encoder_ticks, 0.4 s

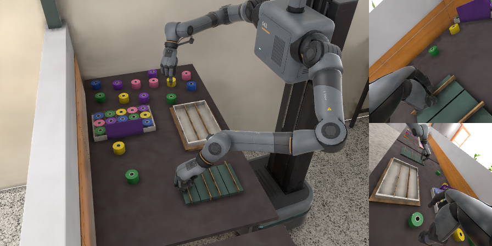R joints -5 66 -3 126 79 -63 -22, 464 -287 128, 0 -1 -100, 61 79 -1, 41, tips 17 7 124, 27 85 125, 6 44 75, -13 40 67. L joints 23 61 -45 102 37 -47 40, 598 281 32, 0 1 -100, -98 17 0, 6, tips 17 -36 124, 24 -58 125, 6 -58 125, -13 -40 66. Torso joints 660. Base. Camera 864 1023 997, -25 -72 -65, -94 34 -1
1988,2802,2019,3484,2951,1326,1794,41,17,7,124,27,85,125,6,44,75,-13,40,67,2313,2745,1534,3211,2465,1517,2504,6,17,-36,124,24,-58,125,6,-58,125,-13,-40,66,660,0,0,2048

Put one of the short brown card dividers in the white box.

1988,2801,2019,3484,2951,1326,1794,40,17,8,124,27,85,125,6,44,75,-13,40,66,2312,2741,1533,3207,2461,1520,2504,0,18,-49,120,24,-50,123,6,-51,122,-13,-40,65,660,0,0,2048
